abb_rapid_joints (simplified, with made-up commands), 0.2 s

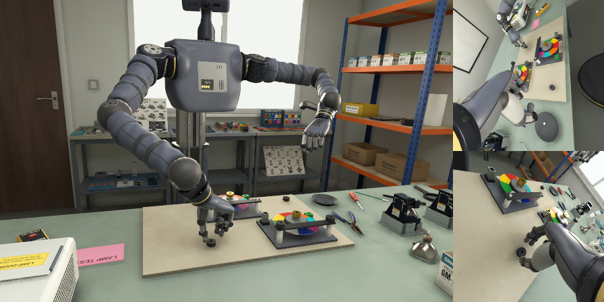R joints 54 33 -70 58 103 -74 -95, 539 -190 45, 0 0 -100, -31 95 0, 34, tips 15 23 124, 24 71 125, 6 71 125, -10 40 66, -22 39 60. L joints 65 81 -84 119 102 -44 -44, 401 270 188, 0 0 -100, -35 94 0, 16, tips 17 -25 107, 17 -68 108, 6 -43 74, -10 -40 66, -22 -39 60. Torso joints 778. Base. Camera 1148 -489 444, -85 47 -24, 47 88 3
T_ROB_R: MoveAbsJ [54.3,32.6,-70.3,58.1,103.4,-73.5,-95.3], v10, fine, tool0;
T_ROB_R: g_MoveTo 33.6;
T_ROB_R: Set_thumb [15.1,22.7,124.4];
T_ROB_R: Set_index [23.6,71.2,125.3];
T_ROB_R: Set_middle [6.3,71.5,125.4];
T_ROB_R: Set_ring [-9.7,40.2,66.1];
T_ROB_R: Set_little [-21.6,38.9,59.8];
T_ROB_L: MoveAbsJ [64.5,80.8,-84.5,118.7,102.3,-44.5,-43.9], v10, fine, tool0;
T_ROB_L: g_MoveTo 16.0;
T_ROB_L: Set_thumb [17.4,-24.8,107.0];
T_ROB_L: Set_index [17.1,-68.3,107.9];
T_ROB_L: Set_middle [6.2,-43.4,74.2];
T_ROB_L: Set_ring [-10.0,-40.2,65.8];
T_ROB_L: Set_little [-21.6,-39.1,59.6];
Set_torso [777.5];
Set_base [0.0,0.0,0.0];

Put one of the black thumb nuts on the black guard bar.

T_ROB_R: MoveAbsJ [54.2,32.7,-70.2,58.1,103.5,-73.5,-95.5], v10, fine, tool0;
T_ROB_R: g_MoveTo 33.7;
T_ROB_R: Set_thumb [14.4,22.6,124.1];
T_ROB_R: Set_index [23.6,70.9,125.3];
T_ROB_R: Set_middle [6.6,71.5,125.0];
T_ROB_R: Set_ring [-9.8,40.1,66.3];
T_ROB_R: Set_little [-21.4,38.9,60.1];
T_ROB_L: MoveAbsJ [64.6,80.8,-84.5,118.7,102.2,-44.5,-43.8], v10, fine, tool0;
T_ROB_L: g_MoveTo 16.5;
T_ROB_L: Set_thumb [16.9,-24.0,106.5];
T_ROB_L: Set_index [17.2,-69.0,107.9];
T_ROB_L: Set_middle [6.3,-43.3,73.8];
T_ROB_L: Set_ring [-10.0,-40.2,65.4];
T_ROB_L: Set_little [-21.0,-39.2,58.8];
